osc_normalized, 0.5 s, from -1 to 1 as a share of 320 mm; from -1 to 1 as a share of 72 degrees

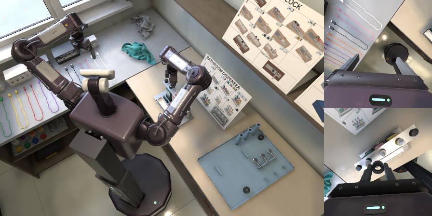R 524 -77 1013, 0 0 -100, -87 -49 1, 35. L 399 444 1179, 0 0 -100, 0 -100 0, 110. Base. Camera -271 -475 2190, 44 28 -86, 44 -89 -6

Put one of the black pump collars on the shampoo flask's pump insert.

[0.084, 0.094, -0.063, -0.001, 0.001, 0.188, 0.54, -0.001, -0.002, 0.001, -0.002, 0.000, 0.000, -1.00, 0.000, 0.000, 0.000]
